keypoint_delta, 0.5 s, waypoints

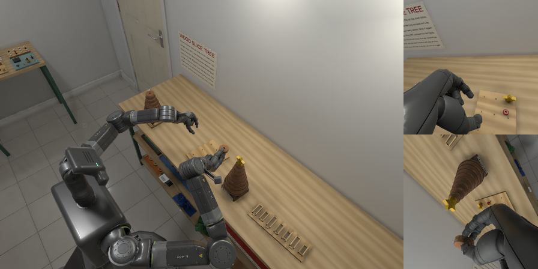R 84 869 653, 58 0 82, 0 100 0, 8, tips 15 33 124, 24 56 125, 7 58 125, -11 43 56, -22 41 51. L -40 983 899, 38 91 -15, -36 0 -93, 19, tips 15 -23 124, 15 -71 125, 6 -43 74, -10 -40 66, -22 -39 59. Base. Camera 1253, 0 75 66, 100 0 0

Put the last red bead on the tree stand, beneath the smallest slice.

R501500499499508501499492501t503515496i498490496m500495498r500500500l500500500 L589590458528501550481501562t500500500i500500500m500500500r500500500l500500499
